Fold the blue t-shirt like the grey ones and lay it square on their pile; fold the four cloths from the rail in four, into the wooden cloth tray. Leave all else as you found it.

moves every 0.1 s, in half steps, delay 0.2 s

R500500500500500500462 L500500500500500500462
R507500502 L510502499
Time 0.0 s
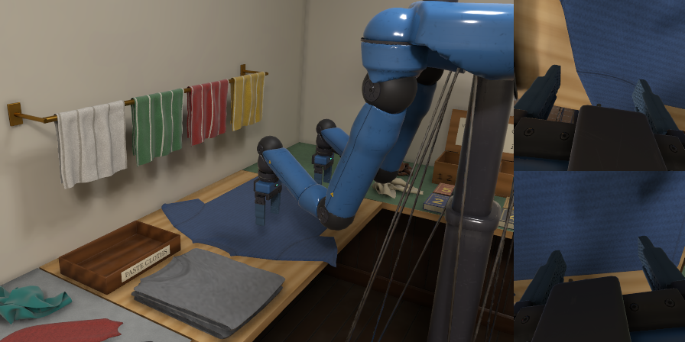C519 R573672697500600500547500588094e612629629 L516663602500600500547500588094e558627537

R520502506501502501500 L523506498500502500500
R535506511503502506500 L543512496
R547510516504502507500 L561516495500502500500
R554510518503504506500 L568518494500504500500
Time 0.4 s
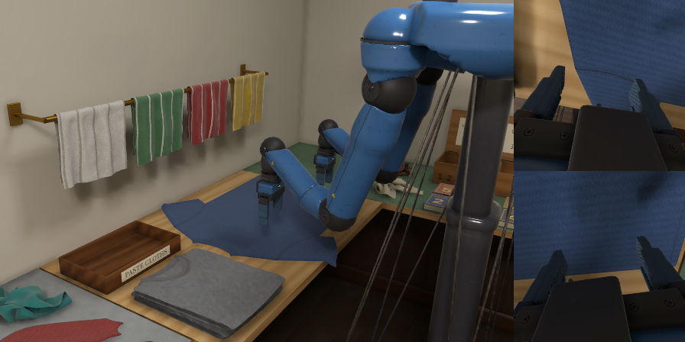C519 R576672698499600501547500588083e613629629 L520665602500600500547500588077e559628536

R556510519504504504500 L568520494500504500500
R554510521505504506500 L568522494500504500500
R553510519504504507500 L568522494500504500500
R554510518504504507500 L567520496501504499500
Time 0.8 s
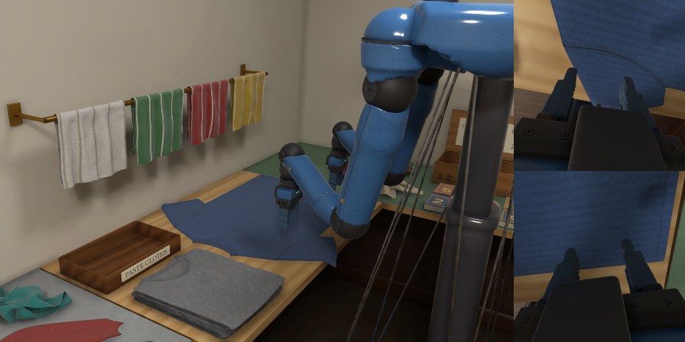C519 R588675702494600503550500587056e617630627 L535669600500600500550500587056e566630531

R556510519505504506500 L567520496501504499500
R556510519504504504500 L568520494499504499500
R553510519503504506500 L568520494499504499500
R547510516503504506500 L560518494
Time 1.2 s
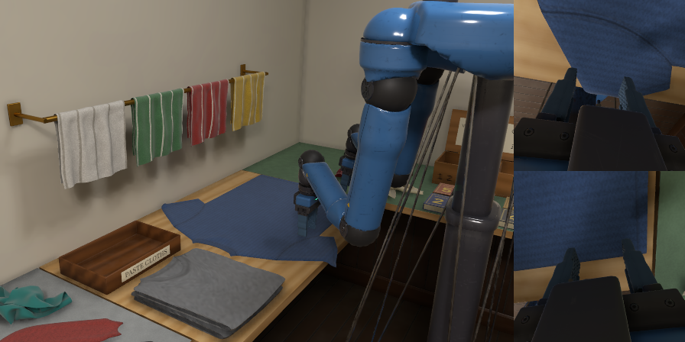C519 R600677707489599507552500585056e621631625 L550674599500600500552500585056e571632525

R536508513503502503500 L545512496501502499500
R521504508503502500500 L527508500
R508500503
R501500499500500500500 L501500499
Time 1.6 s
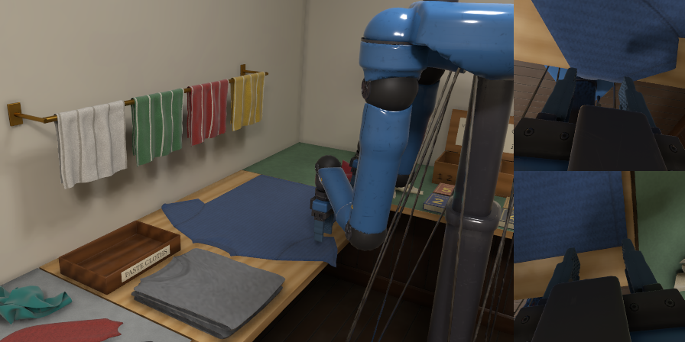C519 R609679710485599509554500584056e624631626 L561677598500600500554500584056e574633521

hold
hold
R505498490 L500500494
R514498476499500499500 L502500485
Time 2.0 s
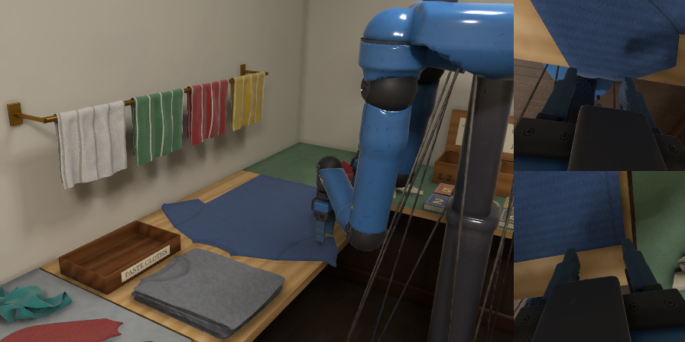C519 R610679710485599509554500584056e624631626 L562677598500600500554500584056e574633520

R523498457497500494500 L504498469
R532498440496500493500 L507498455
R537498431496500493500 L508500449
R538498429495500491500 L506500448
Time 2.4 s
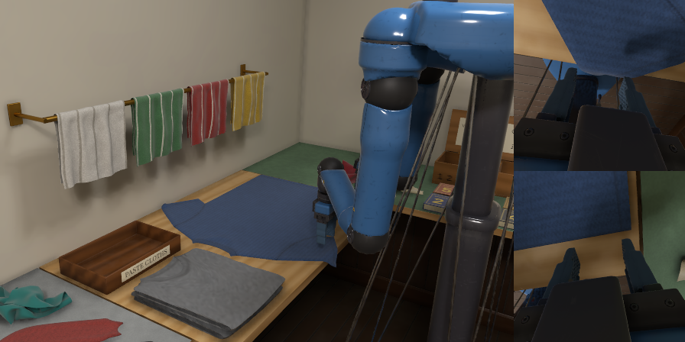C519 R613679703488599508554500584056e625632621 L562677594500600500554500584056e574633517

R537498431495500491500 L506500451
R538500432493500493500 L506500451
R538500432493500493500 L506500451
R538500429495500491500 L506500451
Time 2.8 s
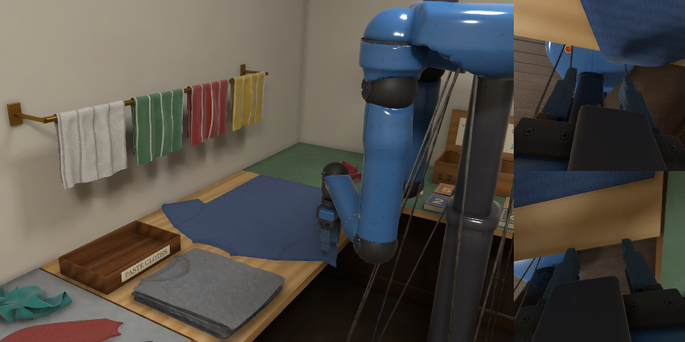C519 R622679688494600504554500584056e626633608 L564677582500600500554499584056e576633506

R531498442496500493500 L506500456
R518498467 L506500468
L502500482
R500502500 L500500494499502501500
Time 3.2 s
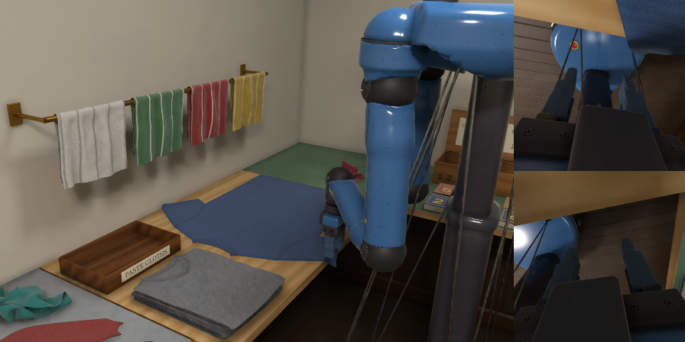C519 R629678674499600501554500584056e625633596 L565677572500600500554500584056e578632495

hold
hold
R497500500 L500498497
R483498505 L494498484500498500500
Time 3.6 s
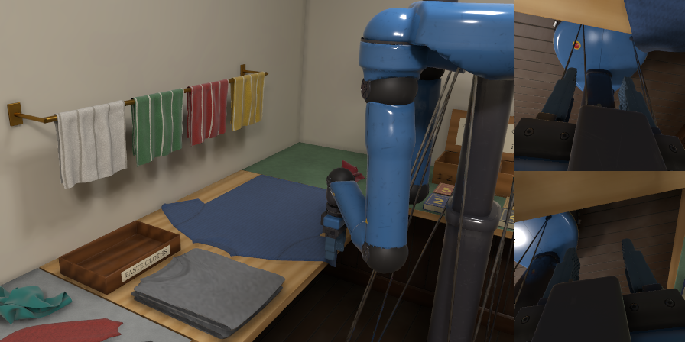C519 R629679674499600501554500584056e625633595 L565677571500600500555500584056e578632493

R461496511 L486500473500496500500
R440494515499500499500 L478500458500494500500
R424494515 L471498445500492500500
R422494507 L471498442500490500500
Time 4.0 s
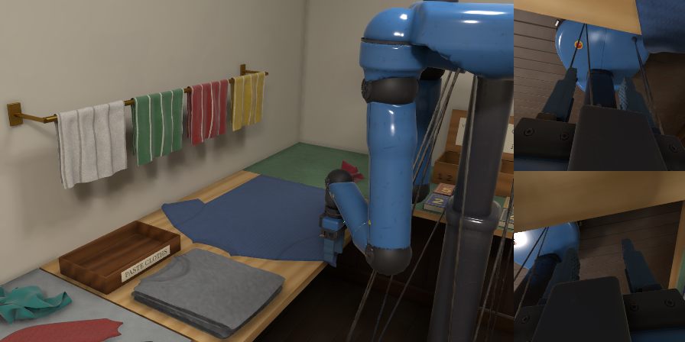C519 R623678675499600500554500584056e626633596 L563677566500600500553500585056e579631490

R429494497 L473498444500492500500
R441494486500498500500 L474498448500494500500
R449496477 L476498451
R450498467499496501500 L476498454
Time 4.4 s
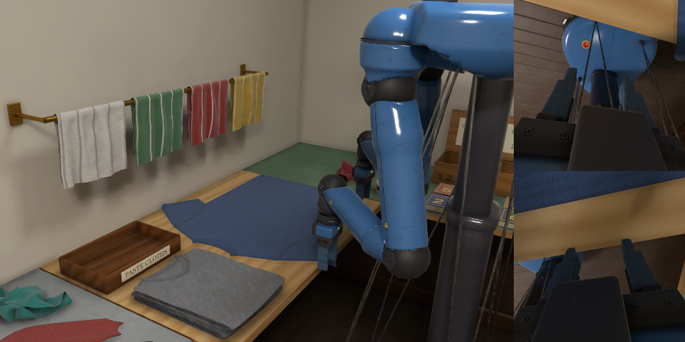C519 R607677676500600500554500584056e627633600 L557677554501600500548500588056e587628482

R452498460499494501500 L478498455
R450498451500494503500 L479498457
R450498443501494501500 L479498460
R450498434500494500500 L480500461
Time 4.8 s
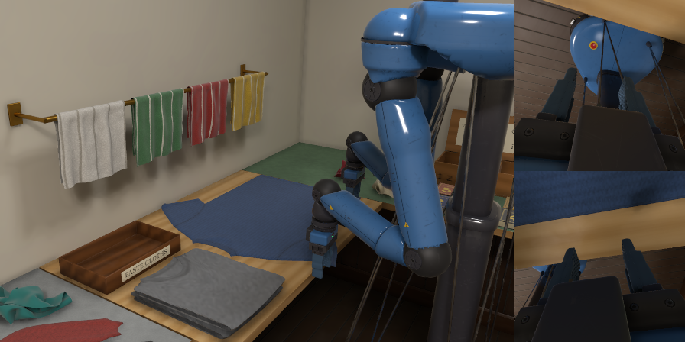C519 R596676668501600500551500586056e629633598 L552676544501600500547499588056e597625479

R452498430499496501500 L482498465
R461498440499496501500 L486498473
R475500455 L489500483
R485500475499498501500 L495500491
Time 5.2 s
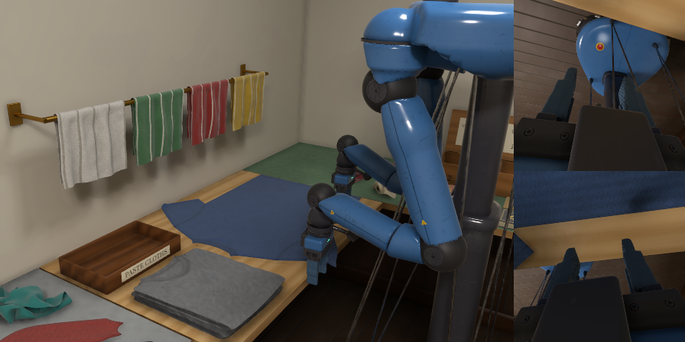C519 R586676654501600500548499588056e635632594 L547676536501600500547499588056e606623482

hold
hold
hold
R501500499 B501497499
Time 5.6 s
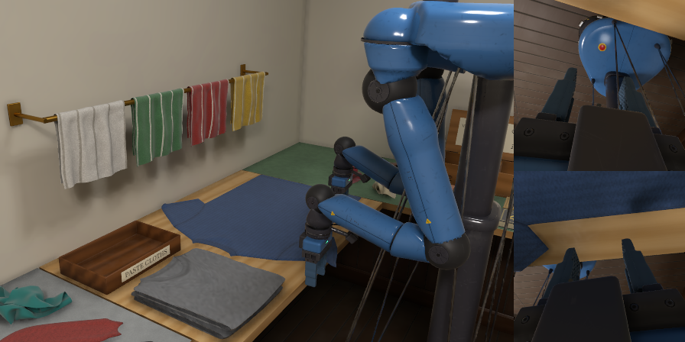C519 R583676650500600500547500588056e637632593 L546676534500600500547500588056e608623483

B503488497
B506475495
B509463493
B512454491
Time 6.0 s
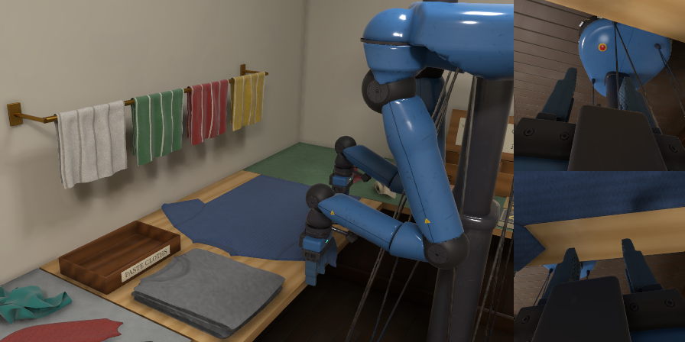C519 R584675652500600500547499588056e638632595 L547676537500600501547499588056e608623486

B514446489
B514442488
B514441487
B514443488
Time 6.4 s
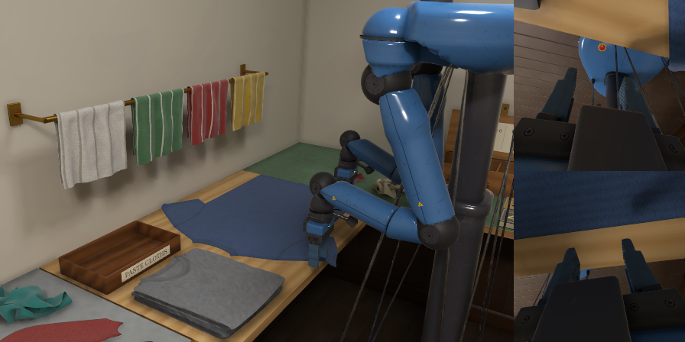C519 R593676676500600500550500587056e644632614 L552676562500600500550500587056e611623505

B513448489
B511456491
B508466492
B505478495
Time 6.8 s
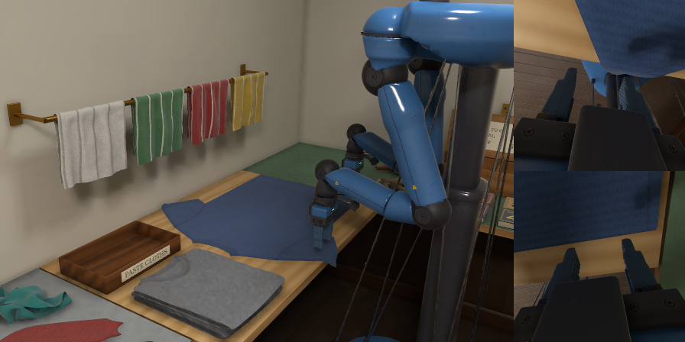C519 R604676701500600499553500585056e653632638 L559676589500600500553500585056e616623531

B502491498
hold
hold
hold
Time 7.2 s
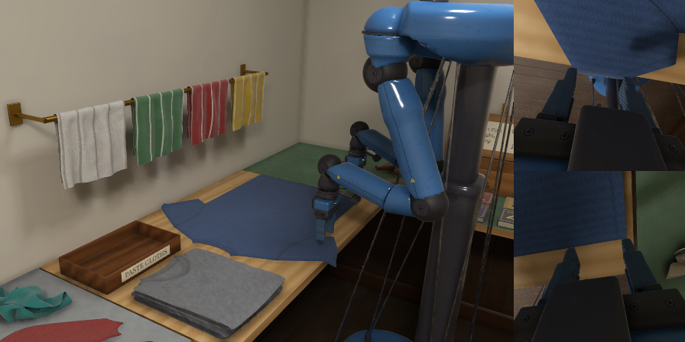C519 R608676710500600499554501584056e657632648 L562676597500600499554500584056e619623541

hold
hold
hold
hold
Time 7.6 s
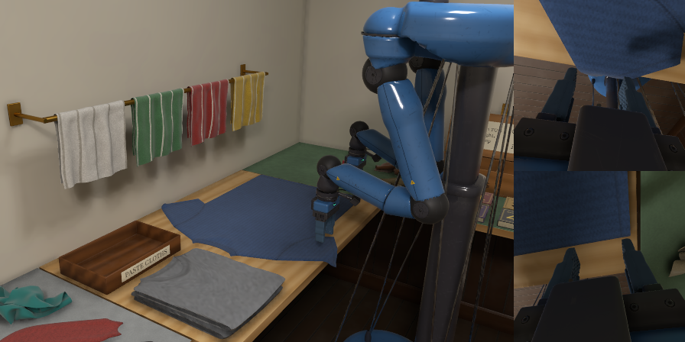C519 R607676708500600500554500584056e657632648 L561676596500600500554500584056e619623541

hold
R500508497 L499510499
R501520501 L501520501
R504530504 L503530503
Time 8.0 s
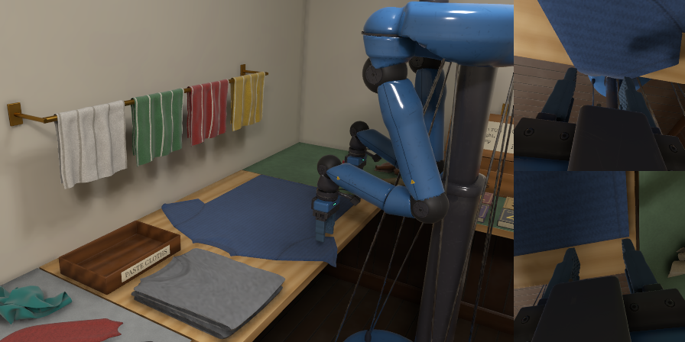C519 R608676709500600500554500584056e657632648 L561676596500600500554500584056e619623541

R504536504 L503538503
R503542503 L503540503
R503540503 L501540504
R501530501 L500532503
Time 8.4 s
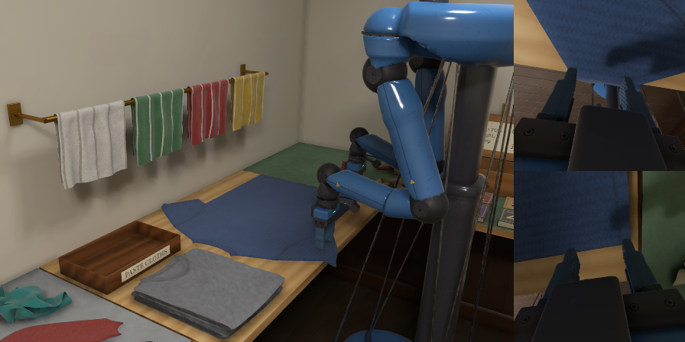C519 R608684709500600500554500584056e658632647 L562684597500600500554500584056e618623541

R501522501 L500522500
R501512501 L500512500
hold
hold
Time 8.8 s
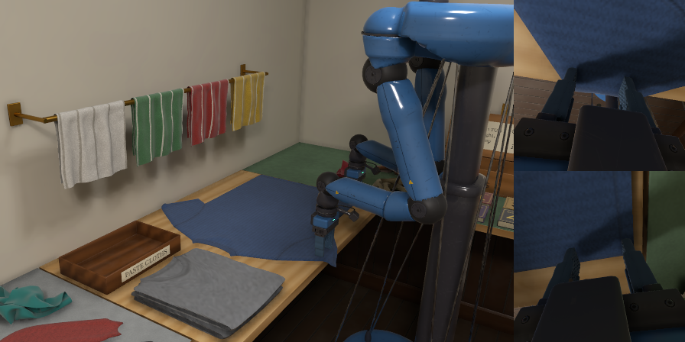C519 R609690710500600500554500584056e658632647 L562690597500600500554500584056e617623540

hold
R500500500 L501500499
R500502500 L500502500
R500504500 L500502500
L500502500
R500502500
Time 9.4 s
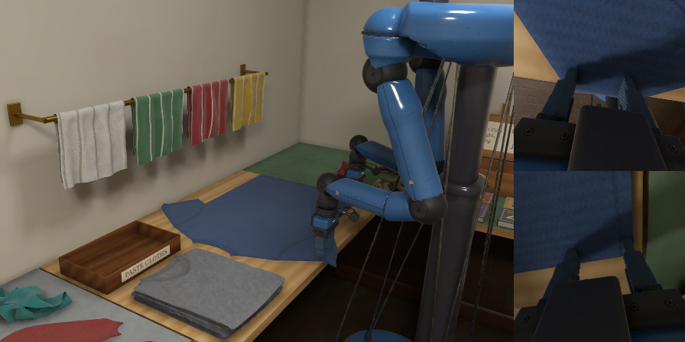C519 R609690710500600500554500584056e658632647 L562690597500600500554500584056e617623540

R500504500 L500502500
R500504500 L500504500
R500504500
R500506500
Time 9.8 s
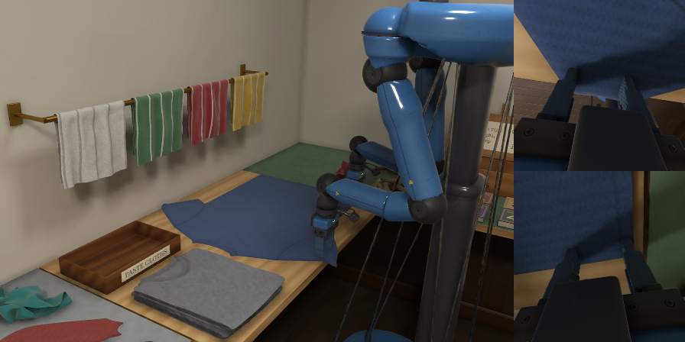C519 R609691710500600500554500584056e658632647 L562691597500600500554500584056e617623541

R500506500
L500502500
R500506500500500500500
hold
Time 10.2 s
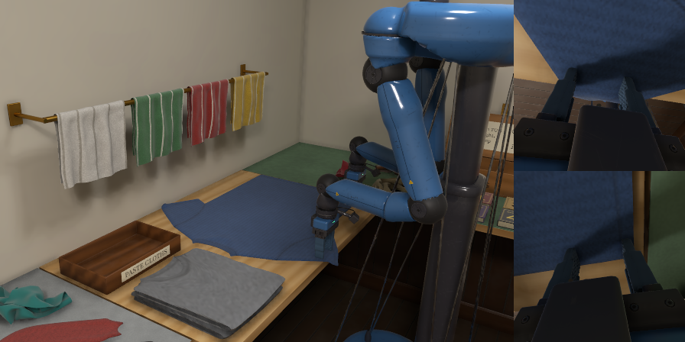C519 R609692710500600500554500584056e658632647 L562691597500600500554500584056e617623541

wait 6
L501502501
L501504501
hold
hold
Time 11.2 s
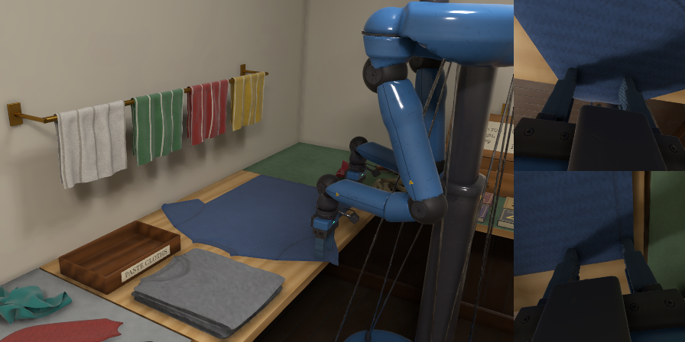C519 R609692710500600500554500584056e658632647 L562692597500600500554500584056e617623540

hold
R500504500500500500490 L499504501500500500490
R500504500500500500490 L499504501500500500490
R500506500500500500490 L500504500500500500490
L500504500500500500490
R500504500 L500504500500500500490
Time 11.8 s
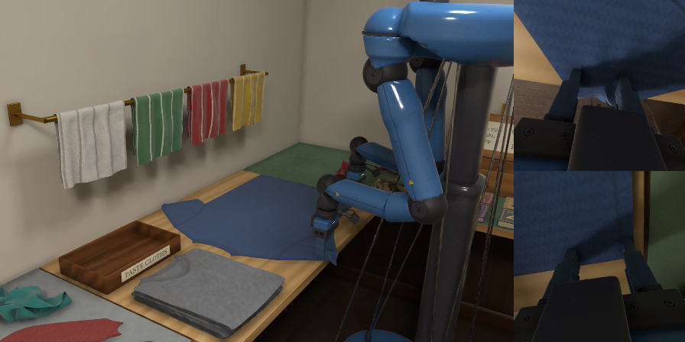C519 R609692710500600501554500584056e658632646 L562692597500600500554500584047e617623540

L500504500499500499490
hold
hold
R500504500499500499490 L500504500500500500490
R500504500499500499490 L500504500500500500490
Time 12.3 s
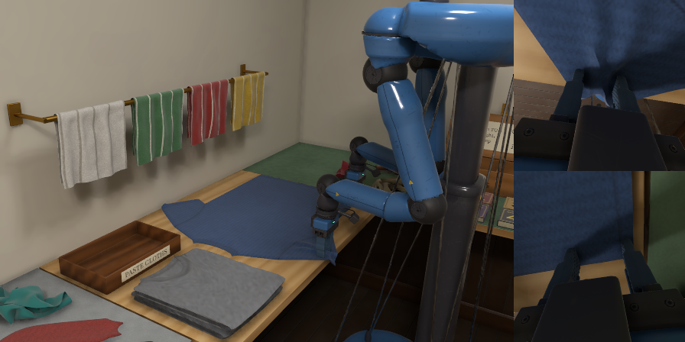C519 R609692710500600501554500584049e658632646 L562692597500600500554500584037e617623541

R501506499500500500490 L500502500500500500490
R501506499500500500490 L500504500500500500490
R501504499499500499490 L500504500500500500490
R500504500499500499490
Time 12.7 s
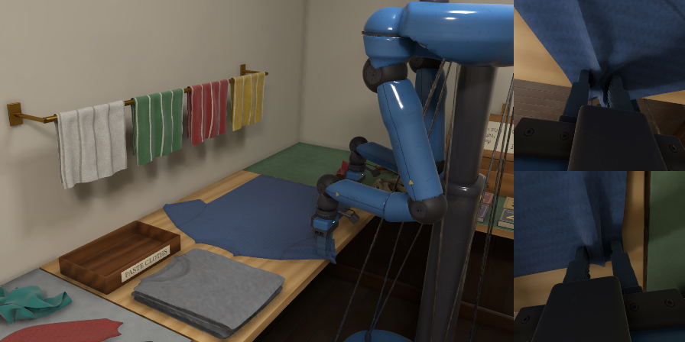C519 R609692710500600501554499584030e658632647 L562692598500600500554500584027e617623540

R500506500500500500490
R500506500500500500491
R501504499499500499494
L500502500499500499491
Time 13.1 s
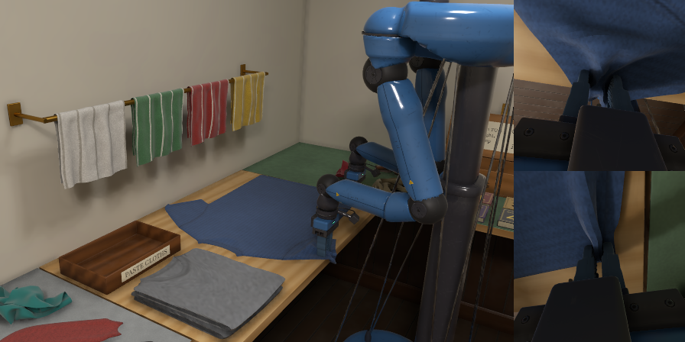C519 R608692710500600501554499584011e658632647 L562692598500600500554500584026e617623540

L500502500499500499491
L499504499
R501506501 L500504497500500500495
R501506501500502500490
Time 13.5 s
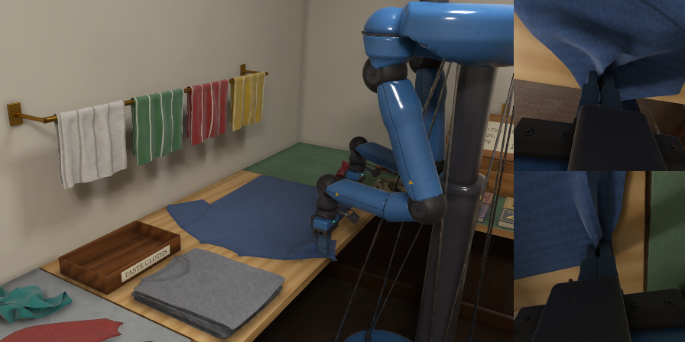C519 R608692710500600500554500584004e658632647 L562692598500600500554500584008e617624541

L499502499
hold
L500504500
L500504500499500501500
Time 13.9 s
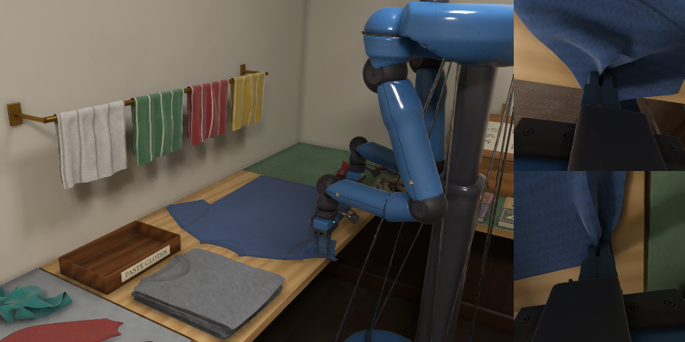C519 R608692710500600501554500584003e658632647 L562692598500600501554499584005e618623541

hold
hold
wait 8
R500502500 L496494501
R497496503 L493482504
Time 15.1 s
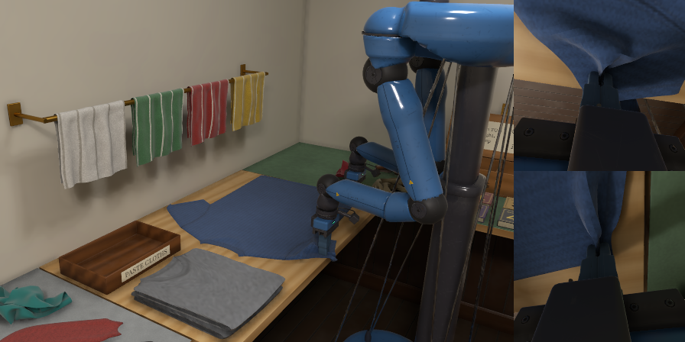C519 R609692710500600501554500584003e658632647 L562692598500600501554500584005e617623540

R494488505 L487466509501500501500
R491480505 L483456511500500503500
R490478507 L478454512500500503500
R487480507 L475454515501500504500
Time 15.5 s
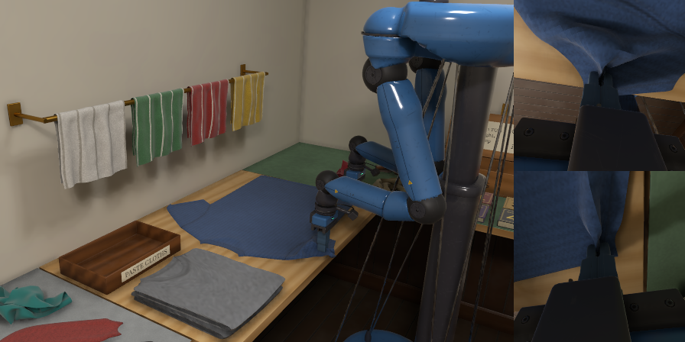C519 R608690710500600500554500584003e657632647 L561687599499600501554499584005e617624541

R487482507 L472456517501500504500
R484482509501498501500 L471458519503500503500
R484482509 L469462520503500503500
R484482509 L468464521501500504500
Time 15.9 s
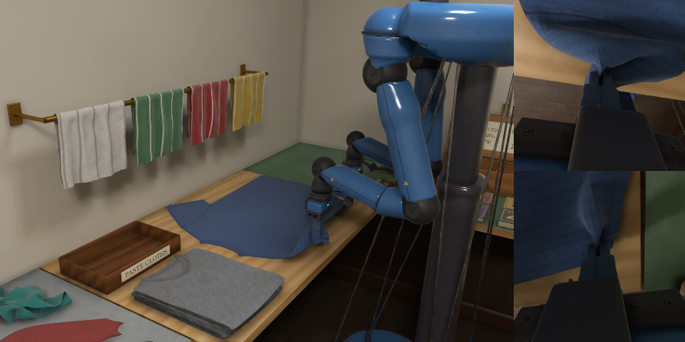C519 R605686711500600500555500584003e656632650 L555677602497600502555500584005e614626545

R483484511 L467464523503500506500
R480484511 L464466523503500506500
R480486511500500503500 L461470525503500506500
R480488511 L459474527503500506500
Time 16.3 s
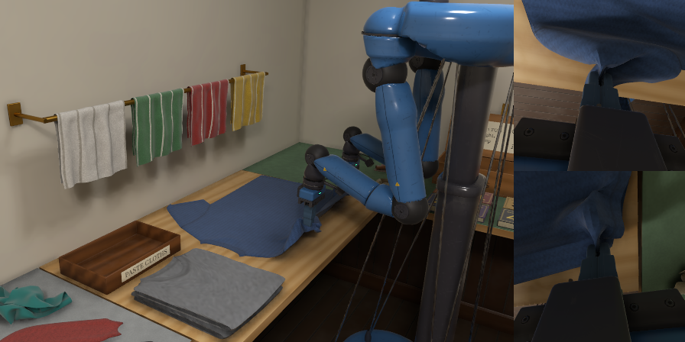C519 R601682714499600501554500584003e653633653 L548669607494600504555500584005e609629551

R478490512 L459478527503498506500
R478490512 L458480528503498506500
R477492513501500501500 L456484529504500507500
R477494513 L456488529
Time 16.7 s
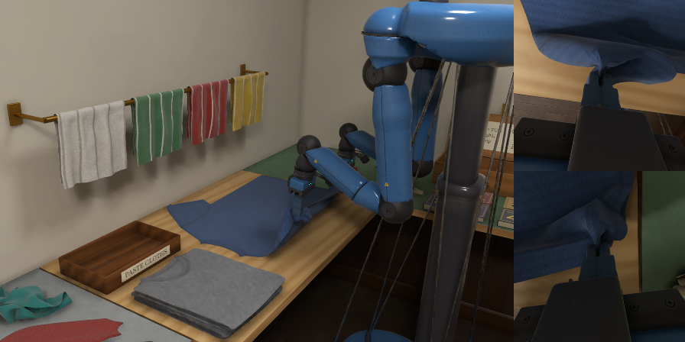C519 R597679716498600501554500584003e650633657 L540663613490599507554500584005e601632558

R477496513500500497500 L456494529500500500500
R478500512496500493500 L456500529497500497500
R478500512495500491500 L458504528496500493500
R478500512493500490500 L458506528495500491500
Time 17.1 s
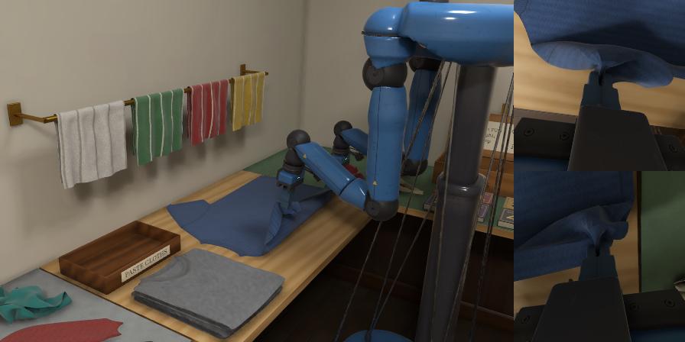C519 R591678719499600501554500584003e646633661 L530660619487599508554500584005e593633566

R478500512493500490500 L459508527493500493500
R478502512495500491500 L461512525495500494500
R480504511495500491500 L461516525496500493500
R481506509495500491500 L462522524496500493500
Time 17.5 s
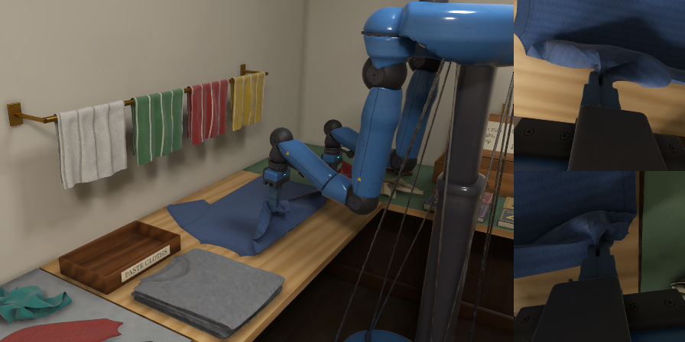C519 R586678721506600496554500584003e639633668 L521662626493600504555500584005e582633576

R480508511495500491500 L465526524496500493500
R481510512496500493500 L465528524495500494500
R483510511496500493500 L467530523496500496500
R486512508495500494500 L468534521497500494500
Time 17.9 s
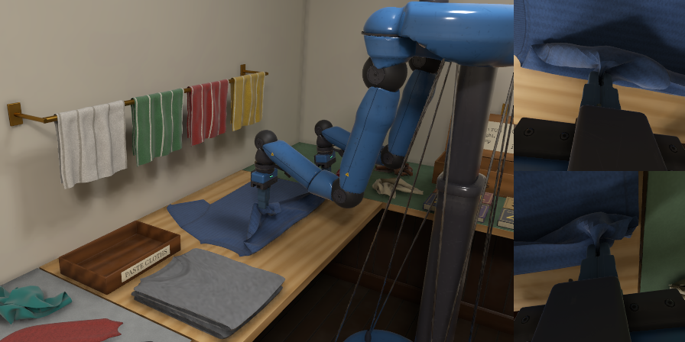C519 R582680724513599492554500584003e632631674 L512667631499600501555500584005e572631583

R486514508495500494500 L471536519497500494500
R487514507497500494500 L474538516496500496500
R488516505497500494500 L478542515497500497500
R488516505 L480542513497500497500
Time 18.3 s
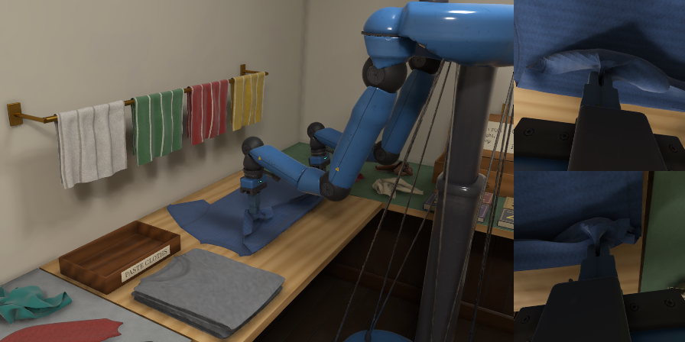C519 R578682726518598488554500584003e627629679 L505675636504600497555500584005e565628589

R493514504497500497500 L484534509
R494510503 L490524507499498499500
L497512503
L500504500500500500500
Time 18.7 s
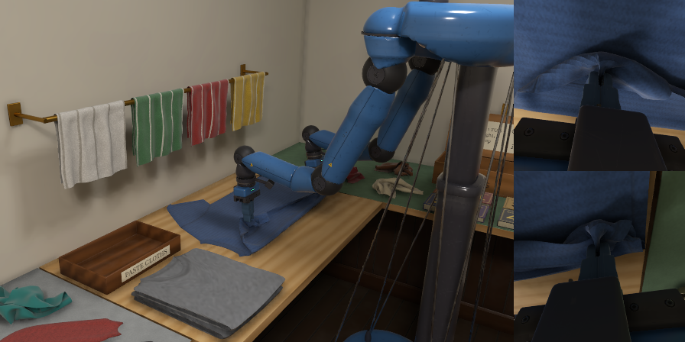C519 R576686727521597486554500584003e623628682 L501684639507600495555500584005e560626593

hold
hold
R503498500 L503494497
R507494499 L506488495
